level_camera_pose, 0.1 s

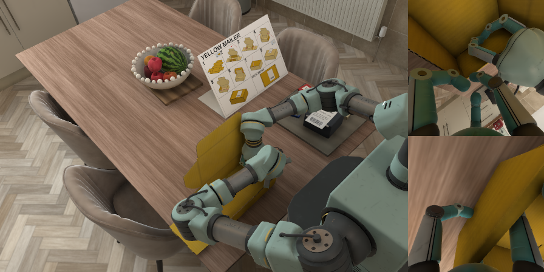R 96 1118 784, 5 99 -11, -74 -4 -67, 6, tips 0 -13 131, 7 8 129, -5 7 132. L 141 1034 734, 11 85 51, -70 -30 65, 13, tips 0 -6 142, 16 -10 108, -16 -10 108. Base. Camera 1127, -7 75 66, 100 9 0
R524780446505599489426496433006t500500500i500500500m500500500 L535759433511585551430470565013t500500500i500500500m500500500 B500500500

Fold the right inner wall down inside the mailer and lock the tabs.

R524779446505599488426495433000t500514491i491491491m516487483 L535764432511587549430472566011t500508506i500500499
